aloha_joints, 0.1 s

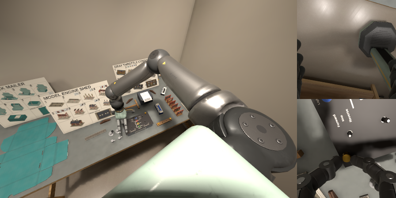R joints 93 15 -126 87 -56 4 9, 535 -102 59, 1 -1 -100, -89 46 -1, 11, tips 0 -15 144, 23 99 132, 0 13 146, -23 99 132. L joints 12 146 -25 128 -48 38 -146, 317 484 383, 0 0 -100, 0 -100 0, 126, tips 0 76 145, 23 -74 147, 0 -74 147, -23 -74 147. Torso joints 865. Base. Head -34 49. Camera 118 -42 739, 54 -37 -75, -57 -82 0
[0.217, 2.545, -0.442, 2.239, -0.834, 0.655, -2.554, 1.00, 0.000, 0.076, 0.145, 0.023, -0.074, 0.147, 0.000, -0.074, 0.147, -0.023, -0.074, 0.147, 1.616, 0.269, -2.191, 1.512, -0.974, 0.064, 0.154, 0.08, 0.000, -0.015, 0.144, 0.023, 0.099, 0.132, 0.000, 0.013, 0.146, -0.023, 0.099, 0.132, 0.865, 0.000, 0.000, 0.000, -0.602, 0.851]

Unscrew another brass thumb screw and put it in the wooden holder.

[0.219, 2.547, -0.444, 2.238, -0.835, 0.658, -2.557, 1.00, 0.000, 0.076, 0.145, 0.023, -0.074, 0.147, 0.000, -0.074, 0.147, -0.023, -0.074, 0.147, 1.556, 0.302, -2.090, 1.492, -1.059, 0.012, 0.563, 0.15, 0.000, -0.018, 0.145, 0.023, 0.102, 0.129, 0.000, 0.018, 0.147, -0.023, 0.102, 0.129, 0.865, 0.000, 0.000, 0.000, -0.602, 0.851]
